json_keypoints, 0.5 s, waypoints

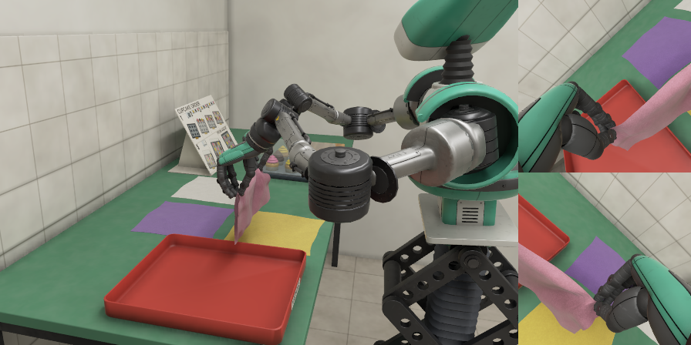R 510 -87 210, 2 1 -100, 99 13 2, 0, tips 16 35 122, 21 46 124, 4 46 125, -13 47 122, -28 49 109. L 506 112 209, 3 -2 -100, -99 10 -3, 0, tips 17 -34 123, 21 -47 124, 7 -46 124, -12 -47 122, -27 -49 109. Base. Camera 198 1104 585, 23 -92 -30, -97 -25 2
{"right": {"points": [508.0, -88.4, 330.1, 500.6, -88.2, 209.9, 520.4, -85.6, 210.3], "thumb": [15.6, 35.3, 122.0], "index": [20.7, 45.7, 124.0], "middle": [4.1, 45.8, 124.5], "ring": [-12.6, 47.2, 121.8], "little": [-27.7, 49.2, 109.2]}, "left": {"points": [503.1, 113.7, 329.4, 496.2, 112.8, 209.2, 516.1, 110.7, 209.7], "thumb": [16.6, -34.1, 122.8], "index": [21.3, -46.8, 124.5], "middle": [7.2, -45.6, 123.8], "ring": [-12.3, -46.7, 121.7], "little": [-27.4, -48.8, 109.4]}, "base": [0.0, 0.0, 0.000]}

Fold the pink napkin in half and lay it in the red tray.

{"right": {"points": [507.4, -89.4, 330.4, 500.0, -89.1, 210.2, 519.9, -86.6, 210.6], "thumb": [19.3, 64.8, 107.8], "index": [18.5, 26.9, 113.3], "middle": [5.2, 36.4, 119.0], "ring": [-12.6, 47.1, 121.8], "little": [-27.6, 49.2, 109.2]}, "left": {"points": [502.4, 112.6, 329.9, 495.7, 111.8, 209.7, 515.6, 109.8, 210.2], "thumb": [19.8, -67.1, 106.7], "index": [18.0, -26.6, 113.8], "middle": [5.4, -38.4, 119.3], "little": [-27.3, -48.8, 109.4]}, "base": [1.1, 114.3, -0.001]}
